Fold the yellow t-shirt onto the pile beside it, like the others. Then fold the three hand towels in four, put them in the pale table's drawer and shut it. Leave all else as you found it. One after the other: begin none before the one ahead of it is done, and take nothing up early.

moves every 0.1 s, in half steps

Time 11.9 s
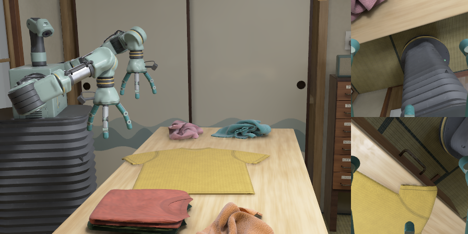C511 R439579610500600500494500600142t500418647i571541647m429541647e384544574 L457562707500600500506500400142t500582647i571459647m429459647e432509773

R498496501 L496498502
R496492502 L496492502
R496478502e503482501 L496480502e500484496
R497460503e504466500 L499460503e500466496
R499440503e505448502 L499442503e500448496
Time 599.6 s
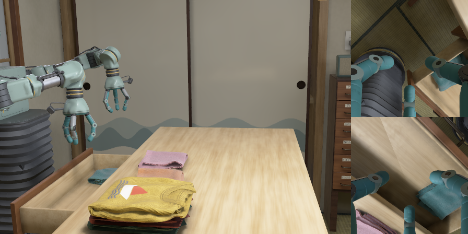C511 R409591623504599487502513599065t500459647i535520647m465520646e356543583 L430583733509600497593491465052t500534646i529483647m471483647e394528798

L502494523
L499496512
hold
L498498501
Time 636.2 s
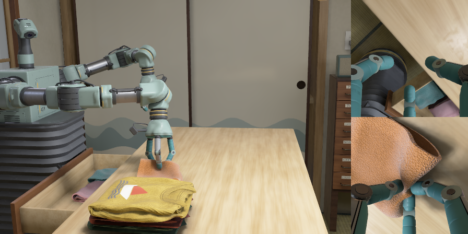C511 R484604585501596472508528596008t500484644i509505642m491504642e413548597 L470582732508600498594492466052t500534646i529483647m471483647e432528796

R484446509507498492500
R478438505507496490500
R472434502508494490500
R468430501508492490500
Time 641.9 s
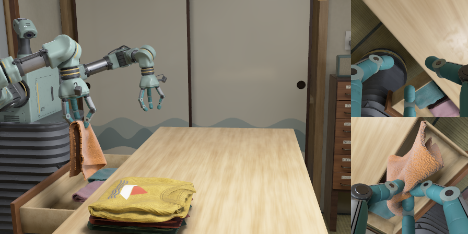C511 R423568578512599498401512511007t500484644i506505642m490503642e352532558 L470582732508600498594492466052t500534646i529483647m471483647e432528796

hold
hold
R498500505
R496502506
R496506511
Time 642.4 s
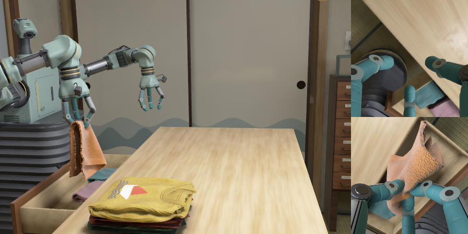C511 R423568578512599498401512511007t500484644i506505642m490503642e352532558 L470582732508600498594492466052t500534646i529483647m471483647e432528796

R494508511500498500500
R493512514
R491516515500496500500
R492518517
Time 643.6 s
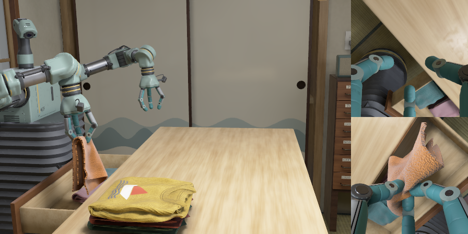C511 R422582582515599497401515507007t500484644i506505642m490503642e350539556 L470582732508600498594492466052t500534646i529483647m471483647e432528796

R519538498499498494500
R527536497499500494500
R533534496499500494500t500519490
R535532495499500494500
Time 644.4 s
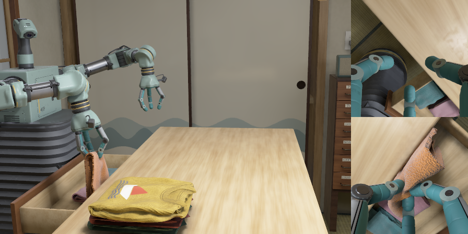C511 R431594581521598496402521507007t500484644i506505642m490503642e354543556 L470582732508600498594492466052t500534646i529483647m471483647e432528796

R506540499499500492500
R502542499m522490486
R499542503499498494500
R495542502i482488486
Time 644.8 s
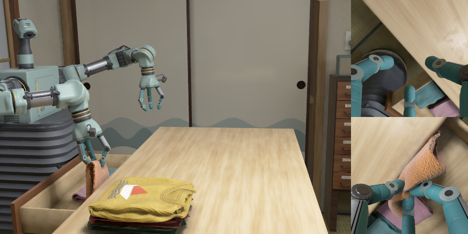C511 R433602580524597495403524506007t500484645i506505642m490503642e354546556 L470582732508600498594492466052t500534646i529483647m471483647e432528796

R490540502498500496500
R481538502499502498500
R473536503t500520489
R468536506502502499500
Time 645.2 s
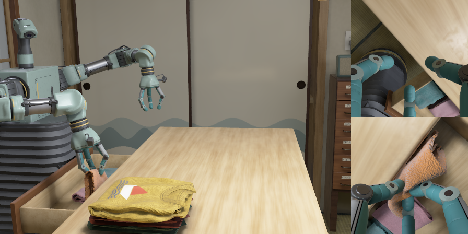C511 R431609580525597495404526507007t500484645i506505642m490503642e351549555 L470582732508600498594492466052t500534646i529483647m471483647e432528796

R465534505
R465534505500502500500
R465532505500502500500
R466532507
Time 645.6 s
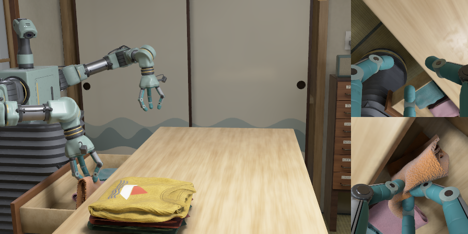C511 R425616581525597495404526508007t500484645i506505642m490504642e347551555 L470582732508600498594492466052t500534646i529483647m471483647e432528796

R466530507500502500500m522489485
R466530507
R466530507500502500500
R466530507
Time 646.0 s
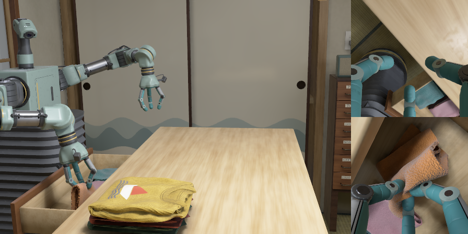C511 R420621582525597495404526509007t500484645i506505642m490504642e342553554 L470582732508600498594492466052t500534646i529483647m471483647e432528796

R466530507
R465530505500502500500
R465530505
R465530505
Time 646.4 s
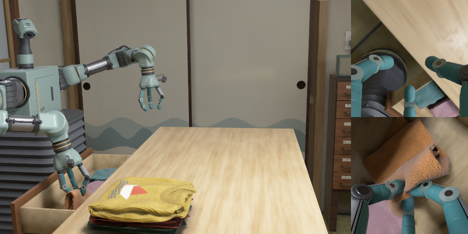C511 R415627583525597495404526510007t500484645i506505642m490504642e339554554 L470582732508600498594492466052t500534646i529483647m471483647e432528796

R467530504502502499500
R468528506
R470526507
R474524505
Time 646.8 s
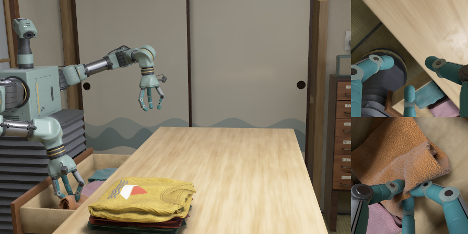C511 R409632583525597496404526511007t500484645i506505642m490504642e335555554 L470582732508600498594492466052t500534646i529483647m471483647e432528796

R476522504
R479520503
R481518502
R484514503
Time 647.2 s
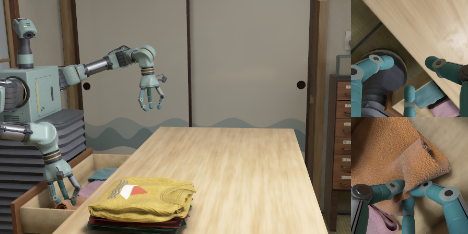C511 R406636584525597496404526511007t500484645i506505642m490504642e333556554 L470582732508600498594492466052t500534646i529483647m471483647e432528796

R484512503
R488510503
R490506502
R495504502
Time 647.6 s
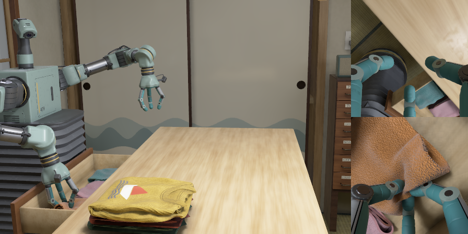C511 R404638584526597496404526511007t500484645i506505642m490504642e332556554 L470582732508600498594492466052t500534646i529483647m471483647e432528796

hold
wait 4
Rt500516491i485490489m519491488
R498496501t500503497i500498498m504499497
R496496502498500501500t500488501i517508503m487510503
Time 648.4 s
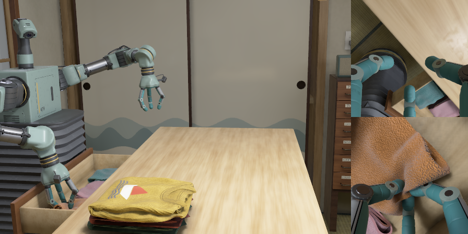C511 R404639584525597496404526511008t500483645i507506642m490504643e331556554 L470582732508600498594492466052t500534646i529483647m471483647e432528796

Rt500483502i523511504m481513504
R495496502499500503500t500483502i524512504m479513504
Rt500491501i513507502m488507502
R495494502t500497500i504502501m496502500
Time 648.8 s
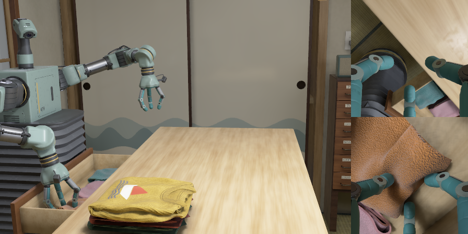C511 R403638584524597495404525511053t500466647i530517646m470517647e332556554 L470582732508600498594492466052t500534646i529483647m471483647e432528796

R496494502501500502500
R495494502
R495496502502500504500m501500500
R494496501
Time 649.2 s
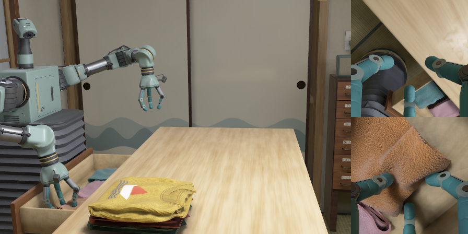C511 R402638584523597496403524511053t500466646i530517647m470517646e331556554 L470582732508600498594492466052t500534646i529483647m471483647e432528796

R494496501499500503500
R496494502499500503500
R495494502t500501500
hold
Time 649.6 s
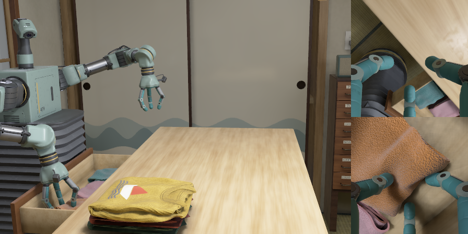C511 R402638584522598496403522511052t500466646i530517647m471517646e331556554 L470582732508600498594492466052t500534646i529483647m471483647e432528796

R495496502501500502500
hold
hold
hold
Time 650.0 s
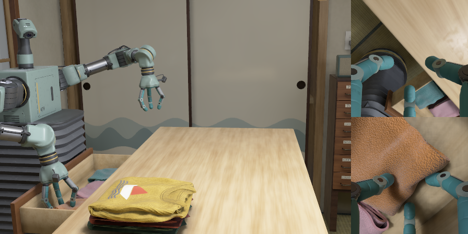C511 R401637584521598496403521511052t500466646i530517647m471517646e331556554 L470582732508600498594492466052t500534646i529483647m471483647e432528796

R498488501499500503500
R500476500
R501460502500500504500
R503448501500502504500
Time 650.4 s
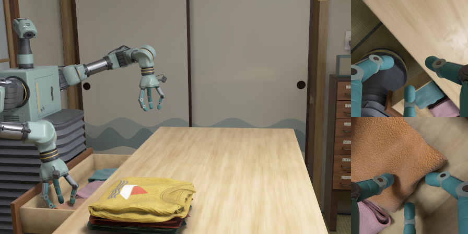C511 R401635584520598496403520511052t500466646i530517647m471517646e331555554 L470582732508600498594492466052t500534646i529483647m471483647e432528796

R503438501502506505500
R504430500502512505500
R503426497504522505500
R503426492505532502500
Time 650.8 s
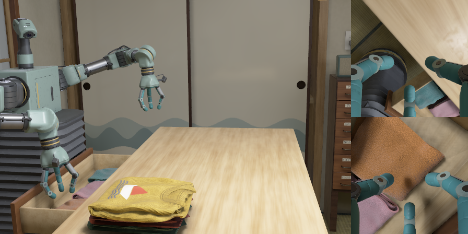C511 R402623584516599496403517519052t500466646i530517647m471517646e331554554 L470582732508600498594492466052t500534646i529483647m471483647e432528796

R500430485507540501500
R500434480507544501500
R497438475507546501500
R498442472507546501500
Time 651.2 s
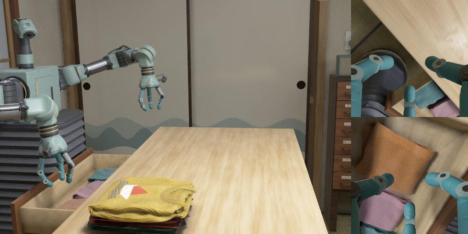C511 R402612580515599497411515543052t500466646i530517647m471517646e329552554 L470582732508600498594492466052t500534646i529483647m471483647e432528796

R498448472507546501500
R498452472507546501500
R498456470505546502500
R497462469503546503500
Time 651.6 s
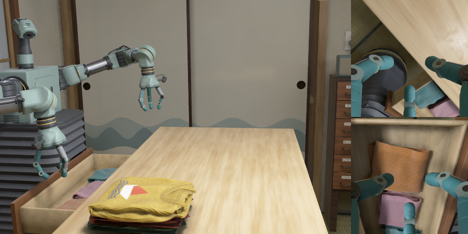C511 R402605575513599497426512566052t500466646i530517647m471517646e328551554 L470582732508600498594492466052t500534646i529483647m471483647e432528796

R498466466501546502500
R500470465501544502500
R498470461501544502500
R498472461501544502500
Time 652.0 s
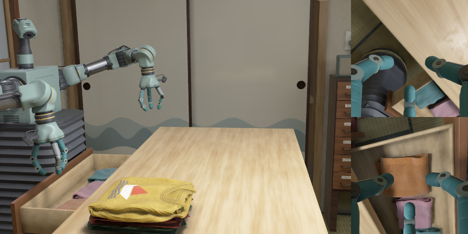C511 R402600569511599495445510583052t500466646i530517647m471517646e328550554 L470582732508600498594492466052t500534646i529483647m471483647e432528796

R497474460501544502500
R498476461501544502500
R498478466501538502500
R498480472501532502500
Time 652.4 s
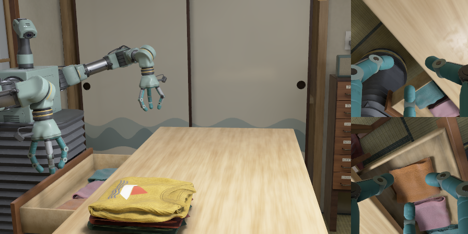C511 R401597562508599493466509594052t500466646i530517647m471517646e328550554 L470582732508600498594492466052t500534646i529483647m471483647e432528796

R499484478500524500500
R500486485500518500500
R499490494500512500500
R497494499
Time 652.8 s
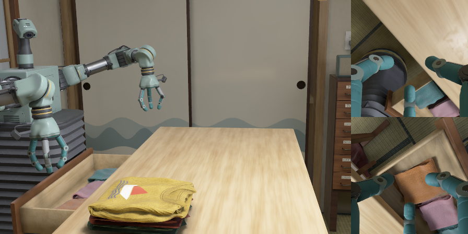C511 R401595559507599493476508597052t500466646i530517647m471517646e328550554 L470582732508600498594492466052t500534646i529483647m471483647e432528796

hold
hold
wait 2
B496500500
B484500500
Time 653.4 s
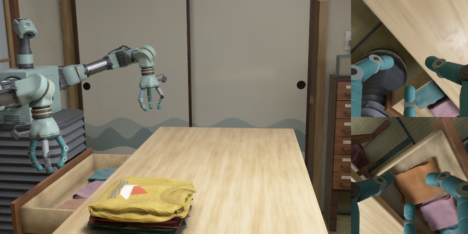C511 R401595559507600493476509597052t500466646i530517647m471517646e328550554 L470582732508600498594492466052t500534646i529483647m471483647e431528796

B468500499
B453500498
R486490504 B443499498
B441499499
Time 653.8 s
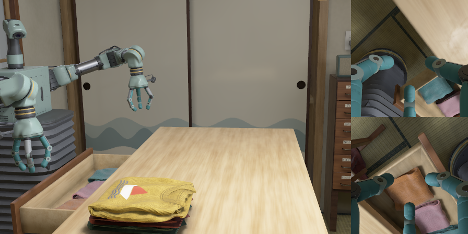C511 R384595562507599493477509597052t500466646i530517647m471517646e310550557 L453582735508600498593491465052t500534646i529483647m471483647e415528799

B446499499
B459500499
B475500499
hold
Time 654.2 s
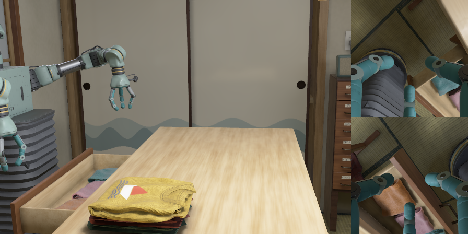C511 R366595565508599493477509597052t500466646i530517647m471517646e295550560 L436582737509600498593491465052t500534646i529483647m470483647e399528801

hold
hold
hold
hold
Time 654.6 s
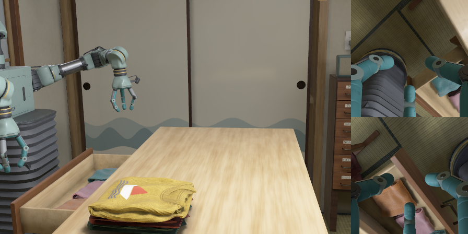C511 R368596565507600493477508597052t500466646i530517647m471517646e294550560 L437583737508600498593492465052t500534646i529483647m471483647e399528801

hold
hold
hold
hold
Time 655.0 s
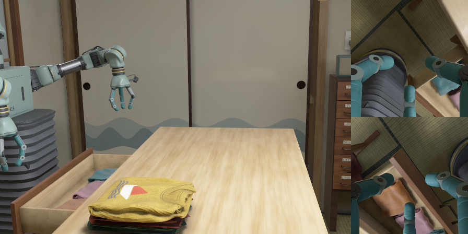C511 R367595565507599493477509597052t500466646i530517647m471517646e294550560 L436582737508600498593491465052t500534646i529483647m471483647e399528801

hold
hold
hold
R498500505t500505500i495497500m504498500
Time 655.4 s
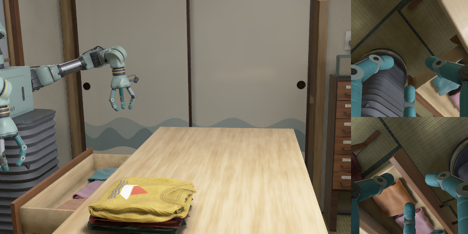C511 R367595565507599493477509597052t500466646i530517647m471517646e294550560 L436582737508600498593492465052t500534646i529483647m470483647e399528801

R497502508
R497508512501498497500t500505500i495497500m504497500
R494510516t500505500i495497500m504497500
R491514519502498495500t500504500i495497500m504497500
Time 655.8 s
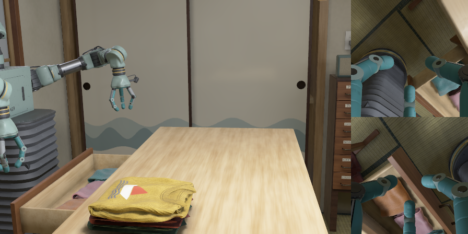C511 R367596566508599493476509597041t500472646i525514647m475515646e293550560 L436582737508600498593492465052t500534646i529483647m470483647e399528801

R490516522502498495500t500505500i495497500m504498500
R487520525501498493500t500505500i495497500m504498500
R487524530501496493500t500504500i495497500m504498500
R486526533503496492500t500505500i495497500m504498500
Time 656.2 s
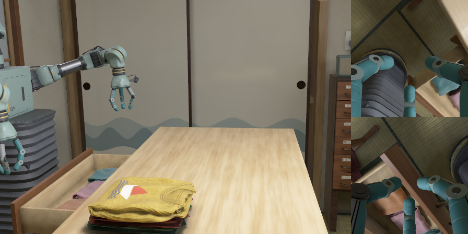C511 R365600570511599494475509597027t500479646i518510647m480512646e290550561 L436582737508600498593492465052t500534646i529483647m471483647e399528801

R489528534503496492500t500504500i495497500m504498500
R491530535503496492500t500505500i495497500m504498500
R493530534503496492500t500505500i495497499m504498500
R497530532501496493500t500505500i495497499m504497500
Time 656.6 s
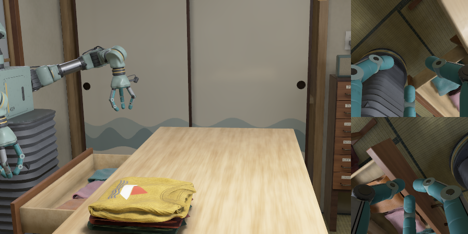C511 R364605575516599496473508596016t500485646i512507647m484509647e286551561 L436582737508600498593492465052t500534646i529483647m471483647e399528801

R500530533501496493500t500505500i495497500m504497500
R501530532499496492500t500505500i496498500m504497500
R502530534t500505500i496498500m504498500
R502532534497498493500t500505500i495497500m505498500
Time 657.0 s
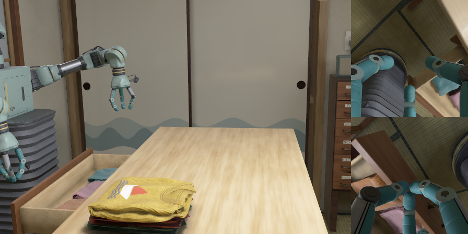C511 R364611580520598496472510595004t500491647i507504647m489506647e285551561 L436582737508600498593492465052t500534646i529483647m471483647e399528801

R502532534499498494500t500505500i496498500m505498500
R502532534499498492500m505497500
R501532532499496494500m505497500
R502532534497496493500t500505497i493495496m505497497
